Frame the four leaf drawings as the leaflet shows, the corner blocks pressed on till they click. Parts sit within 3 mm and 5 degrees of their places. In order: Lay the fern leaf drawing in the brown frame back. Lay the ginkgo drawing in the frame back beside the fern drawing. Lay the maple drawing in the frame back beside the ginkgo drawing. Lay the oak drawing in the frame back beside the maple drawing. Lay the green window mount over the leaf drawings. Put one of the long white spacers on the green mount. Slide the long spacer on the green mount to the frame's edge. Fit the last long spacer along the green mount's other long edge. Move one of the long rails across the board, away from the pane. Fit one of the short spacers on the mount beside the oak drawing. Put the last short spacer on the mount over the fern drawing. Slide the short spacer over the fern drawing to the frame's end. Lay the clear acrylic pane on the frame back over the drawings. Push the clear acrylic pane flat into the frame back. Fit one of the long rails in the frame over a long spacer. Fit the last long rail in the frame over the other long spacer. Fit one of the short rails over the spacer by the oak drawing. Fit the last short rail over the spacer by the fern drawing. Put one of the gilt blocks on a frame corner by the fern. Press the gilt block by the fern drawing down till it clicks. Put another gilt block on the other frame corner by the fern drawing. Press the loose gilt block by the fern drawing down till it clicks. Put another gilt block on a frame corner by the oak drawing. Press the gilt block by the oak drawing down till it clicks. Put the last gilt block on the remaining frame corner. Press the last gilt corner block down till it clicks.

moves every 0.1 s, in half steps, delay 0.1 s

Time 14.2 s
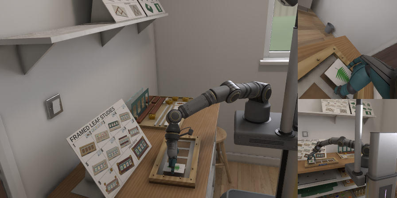C521 R512662467500600500473500404039t513504604i513573605m505537560e587601524

R501498503
hold
hold
R501514503
R501526503
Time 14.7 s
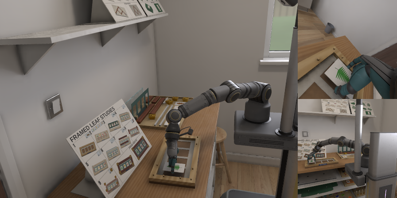C521 R512662467500600500473500404039t513504604i513573605m505537560e587601524

R501526503
hold
hold
hold
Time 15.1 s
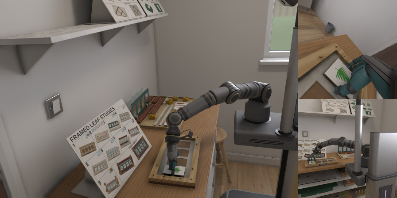C521 R512665467500600500473500404039t513504604i513573605m505537560e586602524

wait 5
R499500502
R499502502
hold
hold
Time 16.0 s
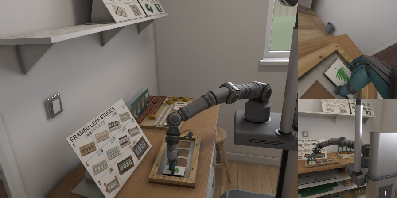C521 R512666467500600500473500404039t513504604i513573605m505537560e586602524

R500498500
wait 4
Rt500502500i500498500
Rt500501500i500499500
Rt500499500i500501500
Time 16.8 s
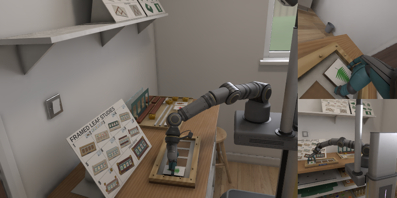C521 R512666467500600500473500404039t513503604i513573605m505537560e586603524

Rt500498500i500502500
Rt500497500i500503500
Rt500497500i500503500
Rt500499500i500503500m500500501
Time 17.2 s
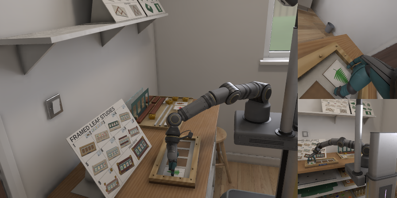C521 R512666467500600500473500404043t512501604i513576605m505537560e586603524

Rm500500502
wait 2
R502470505t500499500i500502500m500500501
R501446516
R503438551i500501500e516438508
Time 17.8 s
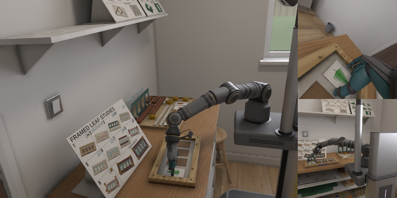C521 R512664467500600500473500404045t513500604i513579605m505537562e586602524

R507452591e522420518
R511466623
R513474637500502500500
R513478641
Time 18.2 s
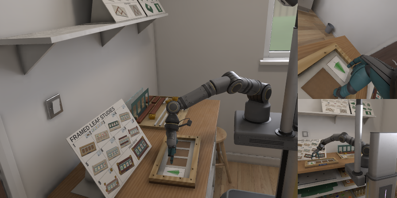C521 R512656482499600500473500404046t513499604i513579605m505537562e589590527

R513482641501502498500
R513484641501502498500e512452547
R512484643501504498500e509462545
R512486643
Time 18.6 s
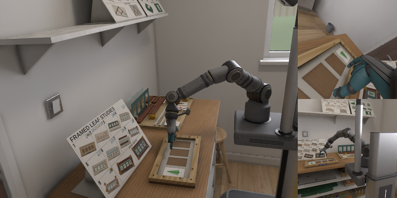C521 R514653505499600500472499404046t513499604i513579605m505537562e592579536

R512488643
R513490641501502498500
R513490641
R512492643501502498500
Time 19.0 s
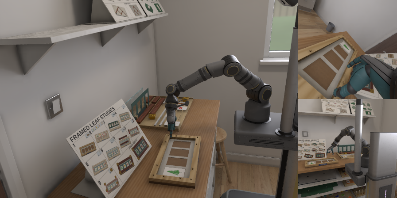C521 R516651528500600500470500405046t513499604i513579605m505537562e593574544

R512494643500502500500e491498545
R510496642500504500500
R511498641
R511500641
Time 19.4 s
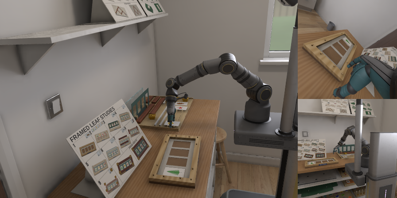C521 R518650552500600500469500405046t513499604i513579605m505537562e591573552

R511500641500502500500
R512508634
R511516623500502500500e478532552
R508532585
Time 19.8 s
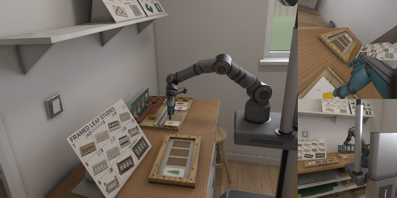C521 R520651575500600499468499405046t513499604i513579605m505537562e588576562

R503540547
R501534516
hold
hold
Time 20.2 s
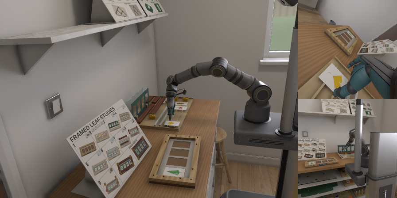C521 R520657583500600500467499405046t513499604i513579605m505537562e585581566

hold
hold
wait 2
R501518498501502498500
R501534498
